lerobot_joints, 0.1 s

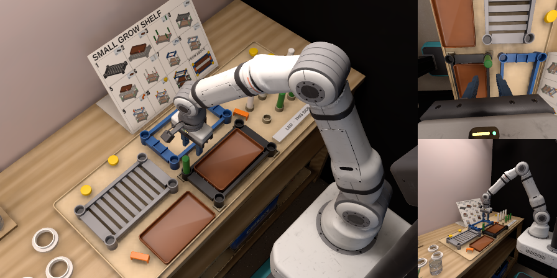R joints -17 23 113 0 43 102, 514 139 153, 1 0 -100, 100 9 1, 40. Torso joints 481. Base. Camera -27 625 1286, 39 -40 -83, -71 -70 0
{"j1.pos": -17.1, "j2.pos": 22.5, "j3.pos": 113.5, "j4.pos": -0.4, "j5.pos": 43.4, "j6.pos": 102.2, "grip.pos": 36, "t1.pos": 480.5, "forward.pos": 0.0, "left.pos": 0.0, "turn_left.pos": 0.0}

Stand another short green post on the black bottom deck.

{"j1.pos": -11.4, "j2.pos": 20.3, "j3.pos": 116.1, "j4.pos": -0.4, "j5.pos": 43.1, "j6.pos": 96.5, "grip.pos": 36, "t1.pos": 480.5, "forward.pos": 0.0, "left.pos": 0.0, "turn_left.pos": 0.0}
